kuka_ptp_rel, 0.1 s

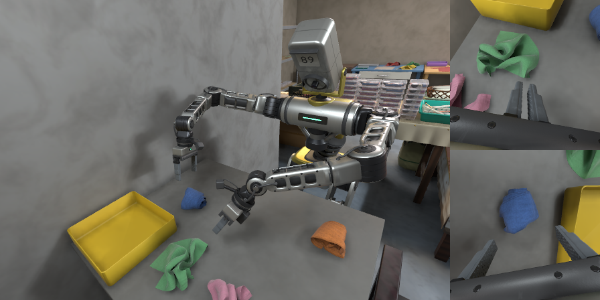R joints 116 59 -120 90 101 -71 -80, 512 -346 146, 20 6 -98, 94 28 20, 100. L joints 90 8 -103 66 82 -40 -13, 611 -70 92, 45 -43 -78, -89 -31 -34, 10. Torso joints 347. Base. Camera 943 330 637, -63 -63 -45, -68 73 -8

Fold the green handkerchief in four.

L: PTP_REL {A1 -0.16, A2 -0.11, A3 -0.03, A4 -0.17, A5 -0.07, A6 0.10, A7 -0.02}
